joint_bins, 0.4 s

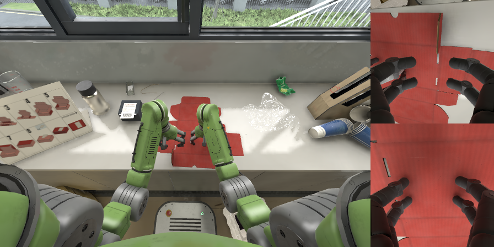R joints -16 -10 47 70 129 136 57, 469 -86 18, 1 0 -100, 4 100 0, 73, tips 18 -44 146, 18 45 147, -18 44 147, -18 -44 147. L joints -13 -17 49 89 118 165 32, 418 65 88, -1 -20 -98, 4 98 -20, 46, tips 18 31 131, 18 -31 131, -18 -31 131, -18 31 131. Torso joints 704. Base. Head 1 56. Camera 99 1 739, 56 1 -83, 2 -100 0

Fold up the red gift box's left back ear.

128 128 128 128 128 128 128 154 128 128 128 128 128 128 128 128 128 128 128 128 142 194 76 99 148 90 141 93 128 128 128 128 128 128 128 128 128 128 128 128 128 128 128 128 128 128
